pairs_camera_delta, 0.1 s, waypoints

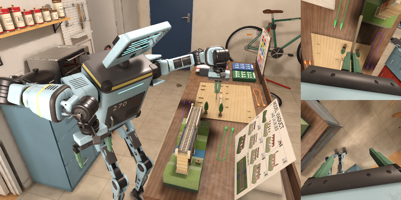R -206 211 829, 4 87 48, -74 35 -57, 110. L 385 -53 1267, 5 87 49, -95 -10 29, 5. Base. Camera 788, -5 -88 -48

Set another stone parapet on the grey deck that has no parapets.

R: position x=+0 y=+0 z=-1 rotation rx=-0.2 ry=+0.1 rz=-0.1 | L: position x=-18 y=+7 z=-25 rotation rx=-0.2 ry=+0.0 rz=+0.2 grip=-5 | base forward=+0 left=+0 turn_left=+0.0
